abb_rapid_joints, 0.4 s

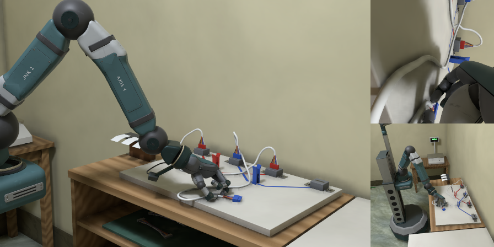R joints 53 31 122 -31 -62, 395 -474 23, -10 -74 -67, 99 -14 0, 7, tips 17 30 106, 18 61 108, 7 44 74. Torso joints 478. Base. Camera -618 -1063 505, 80 56 -24, 58 -82 2
MoveAbsJ [52.6,30.9,122.5,-31.1,-61.6], vmax, fine, tool0;
g_MoveTo 7.4;
Set_thumb [17.1,30.0,106.2];
Set_index [18.0,60.6,107.7];
Set_middle [6.5,44.0,73.7];
Set_torso [478.3];
Set_base [0.0,0.0,0.0];

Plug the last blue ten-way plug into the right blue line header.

MoveAbsJ [52.6,31.0,122.5,-31.2,-61.6], vmax, fine, tool0;
g_MoveTo 0.0;
Set_thumb [17.5,35.1,106.2];
Set_index [18.7,52.8,107.7];
Set_middle [6.5,44.0,73.2];
Set_base [-0.1,0.0,0.0];
